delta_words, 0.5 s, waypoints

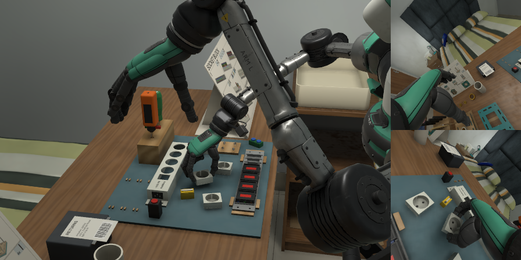R -4 731 1147, -1 100 0, -95 -1 -31, 44, tips 15 17 124, 23 76 125, 6 76 125, -10 41 57, -21 41 52. L -73 313 678, 0 100 1, 98 0 -20, 96, tips 15 12 123, 21 -106 124, 4 -106 125, -13 -107 122, -28 -104 102. Base. Camera 775, -1 45 89, 100 3 0

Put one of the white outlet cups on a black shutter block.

R right 73 up 34 away 24 cw 15 close 14t502530493i499485497m500486496r500500500l500500499 L right 0 tipaway 0 B500500500
